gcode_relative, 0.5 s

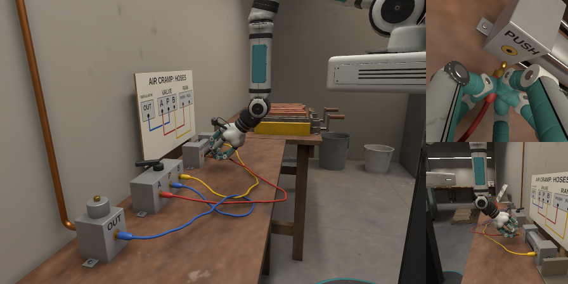R 591 89 55, 65 20 -73, 6 -98 -21, 5, tips 0 -10 139, 7 -3 137, 5 7 139, -2 13 141, -11 -11 141. Base. Camera -12 891 380, 58 -77 -27, -80 -60 -4

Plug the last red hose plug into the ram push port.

G91 G1 X3.7 Y2.4 Z-0.2 A0.1 B-0.3 C0.8 S14.5
